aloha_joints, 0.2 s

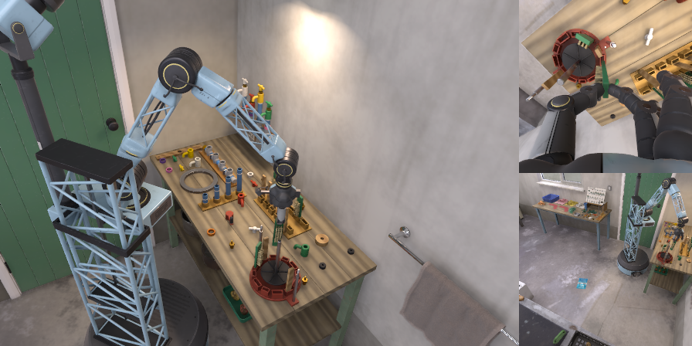R joints 69 24 -4 111 7 45 -100, 255 -563 267, 5 3 -100, 93 37 6, 3, tips 0 -14 175, 30 95 176, 0 13 177, -30 95 176. Torso joints 527. Base. Camera -801 -874 1291, 75 29 -59, 39 -92 5
[1.212, 0.426, -0.065, 1.943, 0.123, 0.786, -1.737, 0.02, 0.000, -0.014, 0.175, 0.030, 0.095, 0.176, 0.000, 0.013, 0.177, -0.030, 0.095, 0.176, 0.527, 0.000, 0.000, 0.000]

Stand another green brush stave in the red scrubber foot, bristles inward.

[1.213, 0.448, -0.063, 1.953, 0.128, 0.755, -1.738, 0.00, 0.000, 0.012, 0.162, 0.030, 0.096, 0.176, 0.000, -0.028, 0.152, -0.030, 0.096, 0.176, 0.526, 0.000, 0.000, 0.000]
